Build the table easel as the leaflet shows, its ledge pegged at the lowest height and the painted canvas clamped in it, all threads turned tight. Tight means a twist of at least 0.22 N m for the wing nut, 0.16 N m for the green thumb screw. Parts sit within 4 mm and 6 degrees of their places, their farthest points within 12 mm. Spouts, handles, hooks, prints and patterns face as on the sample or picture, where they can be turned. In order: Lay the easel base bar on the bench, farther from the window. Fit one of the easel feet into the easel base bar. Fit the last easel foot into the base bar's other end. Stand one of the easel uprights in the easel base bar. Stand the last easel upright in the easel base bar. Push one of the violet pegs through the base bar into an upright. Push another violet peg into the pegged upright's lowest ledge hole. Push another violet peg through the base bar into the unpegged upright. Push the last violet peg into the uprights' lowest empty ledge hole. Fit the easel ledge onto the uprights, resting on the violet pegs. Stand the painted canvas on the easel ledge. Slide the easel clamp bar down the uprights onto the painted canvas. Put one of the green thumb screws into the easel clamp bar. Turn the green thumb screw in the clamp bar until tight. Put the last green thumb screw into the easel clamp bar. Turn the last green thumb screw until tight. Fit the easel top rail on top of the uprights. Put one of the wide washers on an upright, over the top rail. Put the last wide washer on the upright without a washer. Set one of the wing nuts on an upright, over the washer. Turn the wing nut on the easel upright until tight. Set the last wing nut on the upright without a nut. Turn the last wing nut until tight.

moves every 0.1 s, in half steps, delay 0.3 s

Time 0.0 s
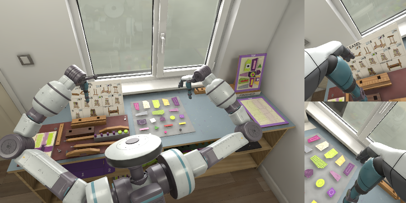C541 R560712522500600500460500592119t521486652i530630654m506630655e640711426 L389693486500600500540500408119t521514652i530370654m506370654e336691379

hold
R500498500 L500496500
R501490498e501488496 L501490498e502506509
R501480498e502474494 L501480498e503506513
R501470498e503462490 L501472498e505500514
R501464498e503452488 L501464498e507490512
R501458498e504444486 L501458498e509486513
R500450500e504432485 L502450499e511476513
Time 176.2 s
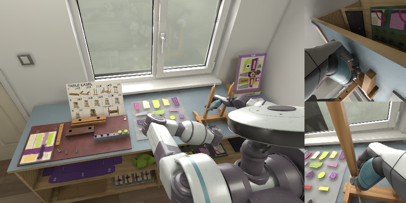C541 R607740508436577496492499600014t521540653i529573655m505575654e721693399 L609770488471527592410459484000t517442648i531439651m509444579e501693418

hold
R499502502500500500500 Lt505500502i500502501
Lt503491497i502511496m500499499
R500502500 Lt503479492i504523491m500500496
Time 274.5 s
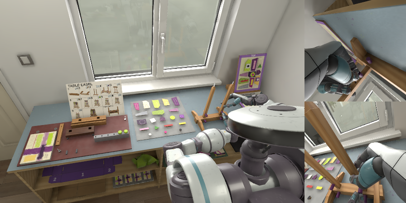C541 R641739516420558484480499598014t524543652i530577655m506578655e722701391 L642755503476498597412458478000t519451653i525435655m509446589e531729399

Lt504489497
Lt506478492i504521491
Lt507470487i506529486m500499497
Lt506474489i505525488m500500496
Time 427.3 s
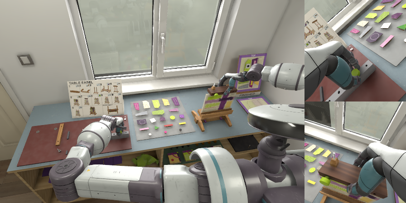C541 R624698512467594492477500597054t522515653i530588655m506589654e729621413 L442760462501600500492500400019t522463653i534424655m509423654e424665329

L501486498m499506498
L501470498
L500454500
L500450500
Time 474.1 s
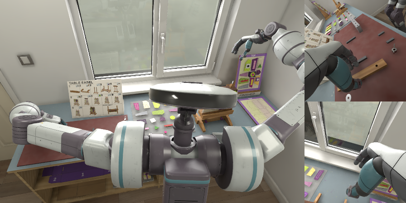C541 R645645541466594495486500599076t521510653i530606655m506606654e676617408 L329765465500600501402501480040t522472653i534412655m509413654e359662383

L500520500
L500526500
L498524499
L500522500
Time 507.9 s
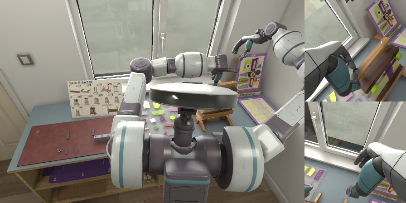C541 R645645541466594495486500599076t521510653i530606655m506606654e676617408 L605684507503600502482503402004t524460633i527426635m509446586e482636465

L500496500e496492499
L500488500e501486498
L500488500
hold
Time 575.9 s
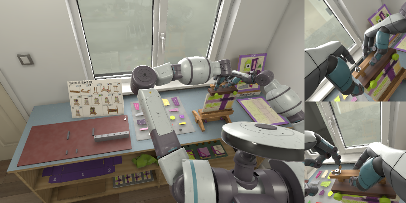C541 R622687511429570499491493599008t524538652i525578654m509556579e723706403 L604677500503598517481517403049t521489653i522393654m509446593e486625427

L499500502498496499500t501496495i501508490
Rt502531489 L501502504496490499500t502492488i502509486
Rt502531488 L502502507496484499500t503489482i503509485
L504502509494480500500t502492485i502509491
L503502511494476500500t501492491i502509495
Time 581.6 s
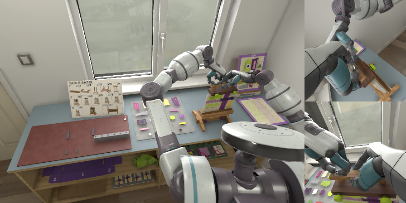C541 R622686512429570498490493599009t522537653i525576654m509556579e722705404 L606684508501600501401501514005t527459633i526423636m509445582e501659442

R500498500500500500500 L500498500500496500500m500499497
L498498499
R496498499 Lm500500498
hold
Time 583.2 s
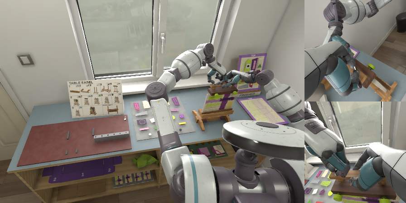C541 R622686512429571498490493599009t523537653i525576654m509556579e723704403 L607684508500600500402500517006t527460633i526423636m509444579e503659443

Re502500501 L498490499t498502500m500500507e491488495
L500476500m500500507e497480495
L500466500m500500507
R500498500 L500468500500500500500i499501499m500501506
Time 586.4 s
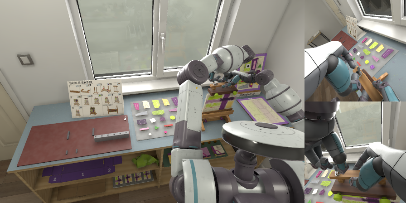C541 R622686512429571498490493599009t523537653i525576654m509556579e723704404 L606680506501600500600499501007t524461634i526423635m508446593e544620434

L498522501t500499500
L502514499t500497499i501502499m500500499
L503504495t500498500i500501500m500499500
L503498490t500498499m500500499
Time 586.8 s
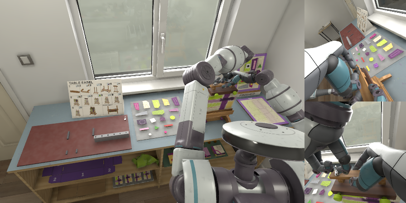C541 R622686512429571498490493599009t523537653i525576654m509556579e723704404 L606684506500600500599500514007t524461634i526423635m508446593e551620433

L501498490t500496498i500504498m500500498
Lt500493497i501507497m500501496
Lt500493497m500500496
Lt499501501i499498502m500500502
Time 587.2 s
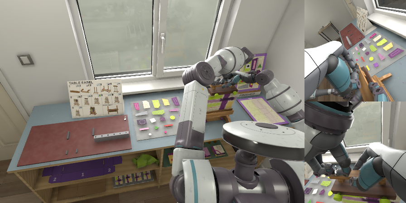C541 R622686512429571498490493599009t523537653i525576654m509556579e723704404 L606684505500600500599500514004t525459633i526424635m508445592e551621433

Lt499502501i499497502m500500503
L501500498500506500500i499497502e491504504
L498500499500520500500m500500502e476504506
L498500501500536500500t499501501e458506510
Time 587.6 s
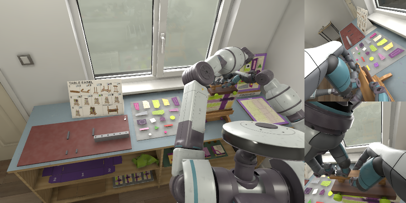C541 R622686512429571498490493599009t523537653i525576654m509556579e723704404 L607685505500600500599500514001t525457633i527427634m509446590e551620433

L495498503500550500500
L496500501501560498500i500501499
L496500499501562498500t499499500
L496500499501564498500t499498499
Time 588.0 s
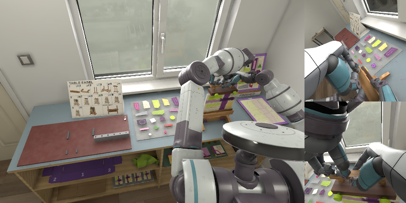C541 R622686512429571498490493599009t523537653i525576654m509556579e723704404 L606684505500600499600500496004t524460634i526424636m509446593e546621434

L498500501500564500500
L498500501500564500500i500502499
L498500501501564498500t498495497i501504498m500500499
L498500501501564498500t500492496i501508497m500500496
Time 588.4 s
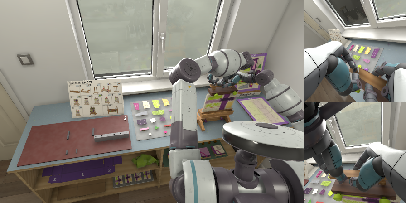C541 R622686512429571498490493599009t523537653i525576654m509556579e723704404 L606684505499600499586500449008t527462635i526422636m509446593e531617433

L499500502501564498500t501489495i502511495
L503500503501566498500t501488495i502512494m500500496
L506500502501566498500t501493497i502510495m500500496e429512494
L508500500501566498500t500507503i500499501m500500503
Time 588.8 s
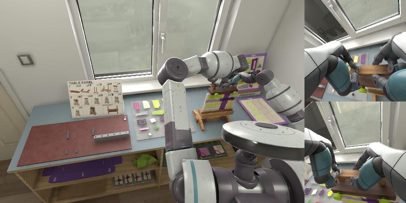C541 R623686512429571498491493599009t523538653i525577654m509556579e723704404 L605684505499600500560500420003t524458632i526423636m509446591e520617432

L511500499499566498500m500501504
L513502499499560498500t499508504i499498502e447526498
R502502501500500500500 L502502501500490500500m500499502e510496501
Li500502500
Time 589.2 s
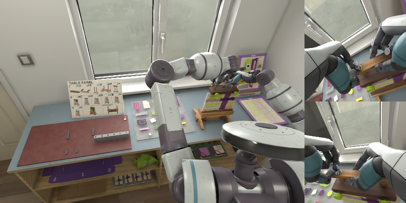C541 R623686512429571499491493599008t521538652i524577654m509556579e723704403 L604684506499600500519501402000t525453631i527425635m509446589e505619431

Rt504532488 Lm500499501
Li500502499
hold
hold
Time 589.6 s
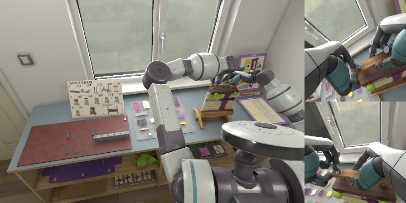C541 R624686512429571499491493599009t522538652i525577654m509556579e723704403 L604684506499600500518501402004t524459633i526424636m509446593e502621431

hold
R504498501 Li500502499
hold
hold
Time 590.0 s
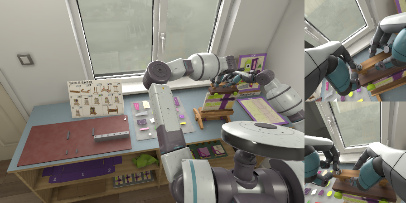C541 R623686512429571499491493599008t522538652i525577654m509556579e723704403 L603684506499600500518500402004t524459633i526424636m509446593e502621431

hold
Li500502499
hold
Lt500502500i500500499
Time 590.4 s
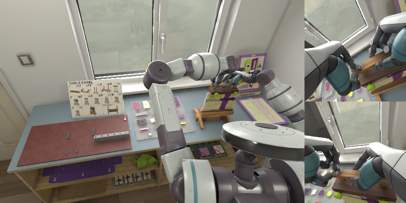C541 R623686512429571499491493599008t521538652i525577654m509556579e723704403 L603684506499600500518500402003t524459633i526425636m509446593e502621431

L506500500500494500500t500505500i500495498
L508500500500488500500t500506500i499494498
L510498501500480500500i499494499
L512498503500476500500i499495500
L512498503500474500500
L512498503499474502500e541486501
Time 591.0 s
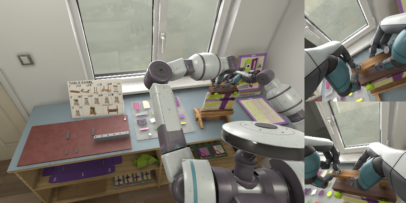C541 R623686512429571499491493599008t522538652i525577654m509556579e723704403 L604685506499600500521500402009t524463633i526421634m509446593e504621431

L508498502499478502500i500498501e535490501
L508496502499486502500e525494500
L506486502500492500500i500499501e513494499
L503472503e509488496
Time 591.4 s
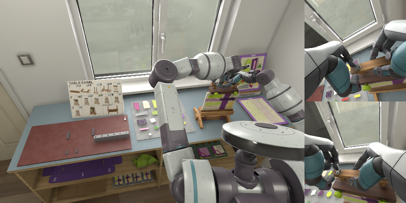C541 R624686513429571499492493599008t522538652i525577654m509556579e723704403 L605684506500600500538500407013t524465633i526418634m509446593e510619432

L501466502i500500501e506486493
L502470501i500501500
L502482499i500502500
hold
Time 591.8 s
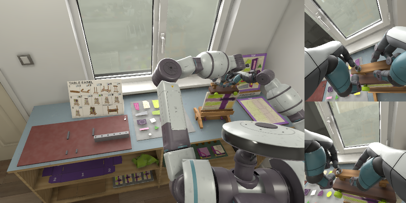C541 R624686513429571499492493599008t522538652i525577654m509556579e723704403 L606681507500600500544500410014t524465633i525416635m509446593e514617431

hold
L500498500
R502496499t503531488 L500484500
R502494499t502524492i503476491 L502470501
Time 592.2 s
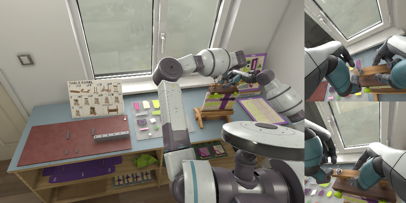C541 R623686512429571499492493599008t522538652i525577654m509556579e723704403 L606678506499600500544500410013t524465633i526418636m509446593e514616431

Rt501508498i501492498 L502462501
Rt501500500i500501500 L501466498
Rt501500500 L501480498
Rt500500499
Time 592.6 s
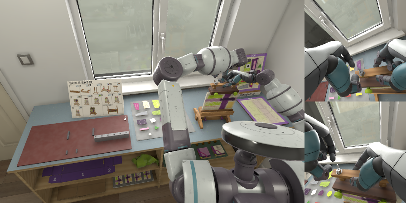C541 R623686512429571499492493599009t521537653i524577654m509556579e723704403 L606674507499600500544500410013t524465633i526418636m509446593e514615430

Rt500499500i500500499 L500500500
Rt500497500i500502500
Rt500492500i499507500m500499504
Rt500492500i498509500m500498508
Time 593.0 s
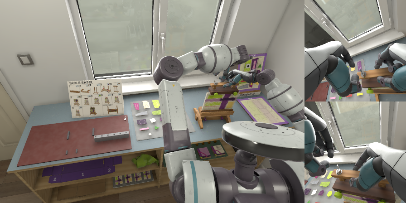C541 R624685512429571499491493599012t522535652i524580654m509556579e723704403 L606670506499600500544500410013t524465633i526418636m509446593e514614430

Rt500495500i498506500m500498509
Rm500499509
Rm500500506
R500498500m500500503 L498502501
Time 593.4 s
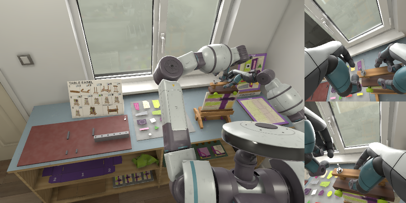C541 R624685512429571499491493599022t521528653i523588654m509554584e723704403 L606670506499600500544500410013t524465633i526418636m509446593e514614430

R500490500502506501500m500501502 L484510500500496500500e490496497
R501476498504512501500 L465522499500492500500e476502498
R499456496508518500500 L441536497500488500500e457508497
R503440495508520502500 L421548495500484500500e443514495
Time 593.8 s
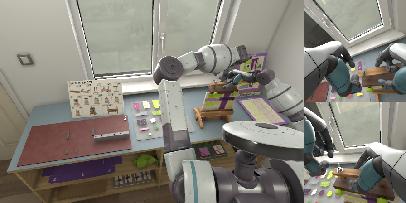C541 R624685512429571500493493599023t521528653i522589654m509554591e723703403 L605671507499600500545500411013t524465633i526418636m509446593e514614430

R525432498505514514500 L406552494500482500500e436516493
R551438501500504525500 L402554495499480502500e434520493
R575458506498498532500 L404554497499480502500e434520491
R589480507499498535500 L405554497499480502500e437520489
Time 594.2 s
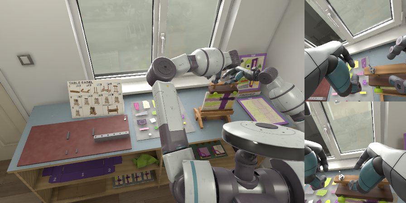C541 R624675512429569511504488599023t521528653i522589654m509554592e725701403 L593678506499600500553501415013t524465633i526418636m509446593e506615429

R595504507498498537500 L402552496499480502500e437522487
R598520505498496539500 L399548498500480500500e438522485
R598536505498496539500 L397546497500480500500e437520481
R595548507498496539500 L399548498499480502500e441522482
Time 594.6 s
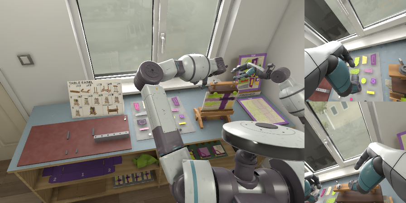C541 R639667513415552510506490599023t521528653i522589654m509554592e730702396 L572690505499600501564501424013t524465633i526418636m509446593e492619427

R585562506498494537500 L399550498498480501500e441524480
R571570506498494537500 L401548500500482500500e442526478
R534576505499494535500 L399548500499482502500e442526476
R497570503498494531500 L397546497499482502500e446526477
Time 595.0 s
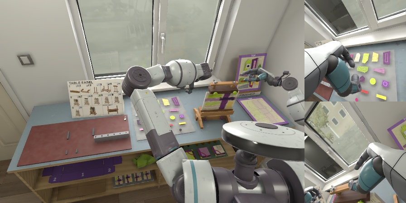C541 R661674514403524507505493600023t521528653i522589654m509554592e733716383 L549701504499600501576501435013t524465633i526418636m509446593e476625422

R470548502499496518500 L397544497500480500500e448524476
R464522503500498508500 L397546499500480500500e450528476
R473504501 L397546497500482500500e451530474
L399546498499482502500e453530475
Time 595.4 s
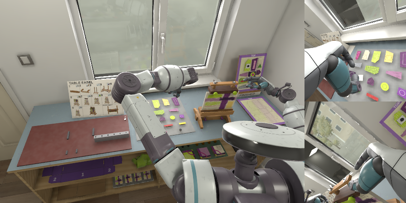C541 R664686514400505504503495600023t521528653i522589654m509554592e728729381 L530709504499600500583501444013t524465633i526418636m509446593e467629418

L399548498499482502500e457530476
L401548500500480500500e459528475
L401550500500480500500e461530475
L401550500502482501500e459546477
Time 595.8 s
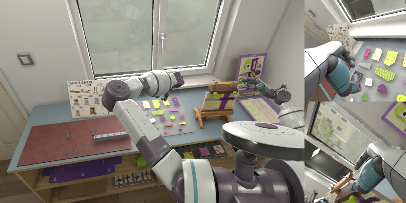C541 R660687514400503503503495600023t521528653i522589654m509554592e725732381 L509719504499600500590501456013t524465633i526418636m509446593e456635413

L399550498502482501500e457556476
L399554498500480500500e459554475
L402552501500480500500e470540480
L405558499500482500500e477532484
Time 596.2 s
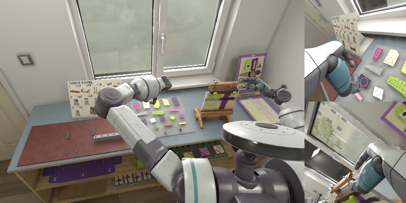C541 R660688514400504503503495600023t521528653i522589654m509554592e725732381 L488729504499600500595501468013t524465633i526418636m509446593e448643408

L407560500501482502500e479532484
L407562500501480502500e484534490
L411566501500480500500e489530493
L417572501500482500500e487544494
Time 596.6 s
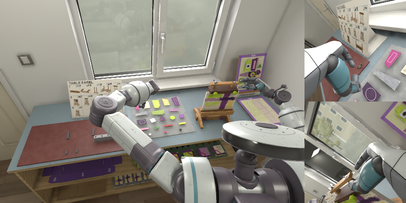C541 R660688515400504503503495600023t521528653i522589654m509554592e725732381 L468741504500600499598500482013t524465633i526418636m509446593e441652403

L432576500502484501500e490558497
L446576500502486501500
L469568498500492500500
L489548501
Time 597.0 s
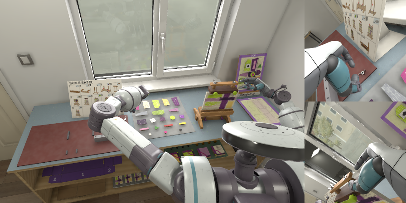C541 R660688515400504503503495600023t521528653i522589654m509554592e725732381 L450755504500600499600500495013t524465633i526418636m509446593e438660402

L500526500
hold
hold
hold
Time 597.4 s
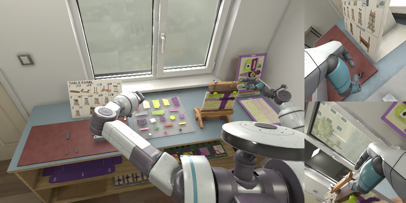C541 R660688515400504503503495600023t521528653i522589654m509554592e725732382 L444768504500600499600500500013t524465633i526418636m509446593e438669403

L499498502500506500500
L499496504500514500500
L500494506498526499500
L500492508498534499500e486490482
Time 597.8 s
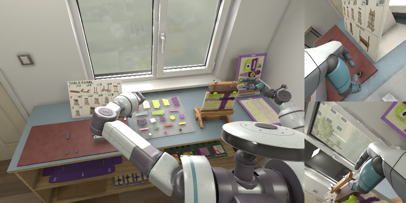C541 R660688514400504503503495600023t521528653i522589654m509554592e725732382 L445768504500600500600500500013t524465633i526418636m509446593e438669403

L499490510496538499500e486488482
L499488510498538499500e485488479
L498490508499540498500e480496474
L499486510499540498500e481492472
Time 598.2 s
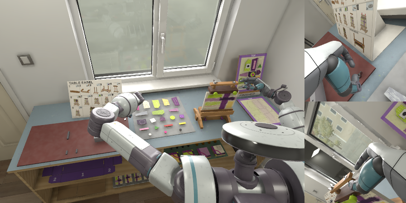C541 R660687514400504503503495600023t521528653i522589654m509554592e725732382 L444766506500600498597499477013t524465633i526418636m509446593e436667399

L498492508497540497500e483496477
L498492508499540498500
L498492506499540498500
L500488506499540496500
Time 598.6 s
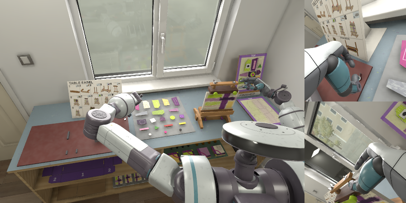C541 R660687514400504503503495600023t521528653i522589654m509554592e725732381 L444764507500600495588498453013t524465633i526418636m509446593e433666396

L499490504499538496500
L499490502499538496500e483496471
L499492502499540496500e484494473
L499490502499540496500
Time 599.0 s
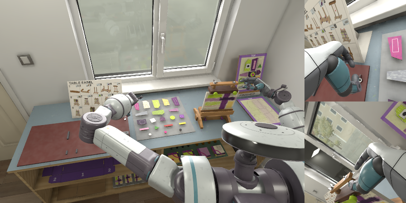C541 R660688514400504503503495600023t521528653i522589654m509554592e725732382 L444762509500600494571496430013t524465633i526418636m509446593e429666390

L498494499499540498500
L499492502499540496500
L500494500499540496500
L499494498499538496500
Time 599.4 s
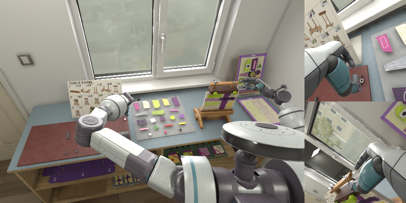C541 R660688515400504503503495600023t521528653i522589654m509554592e725732381 L444760509500600492545493411013t524465633i526418636m509446593e426665384

L501494498501538496500e493498488
L501496498501540496500
L501496498499540496500
L499498496499540496500
